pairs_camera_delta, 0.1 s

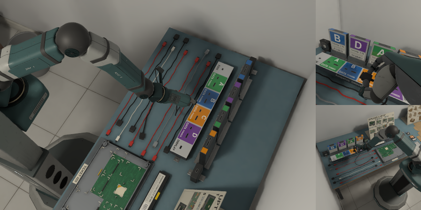R 116 -26 1475, 31 1 95, 86 42 -28, 10, tips 18 29 107, 18 63 108, 6 45 62. Base. Camera 1431, -7 -44 -89

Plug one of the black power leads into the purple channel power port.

position x=+1 y=+0 z=+1 rotation rx=-0.1 ry=+0.1 rz=+0.2 grip=-10 thumb thumb_x=+0 thumb_y=+4 thumb_z=-2 index index_x=+1 index_y=-6 index_z=-3 middle middle_x=+0 middle_y=+0 middle_z=+0 | base forward=-34 left=+0 turn_left=+0.9
